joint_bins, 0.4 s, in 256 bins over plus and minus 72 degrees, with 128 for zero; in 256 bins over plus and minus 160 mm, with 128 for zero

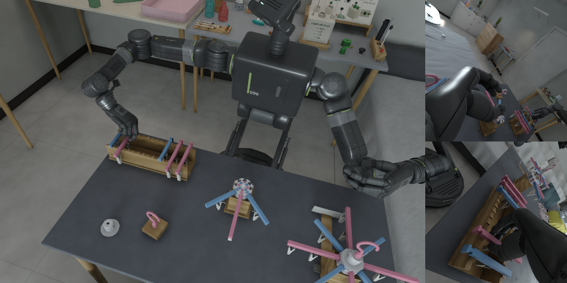R joints 101 83 -93 88 128 -80 -99, 435 -431 87, 18 2 -98, -11 99 0, 7, tips 15 35 124, 24 56 126, 6 57 126, -10 40 64, -21 40 58. L joints 47 36 27 102 100 -95 53, 465 302 331, -9 -98 -19, -100 10 -1, 23, tips 15 -28 124, 23 -66 125, 6 -66 125, -10 -40 66, -21 -39 59. Torso joints 169. Base. Camera 1001 114 861, -64 -23 -73, -39 92 6

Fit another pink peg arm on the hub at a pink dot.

131 128 131 128 128 124 131 0 128 128 128 128 127 128 128 127 128 128 128 125 128 128 126 128 128 128 128 128 128 128 62 128 128 128 128 128 128 128 128 128 128 128 128 128 128 128 128 128 128 128
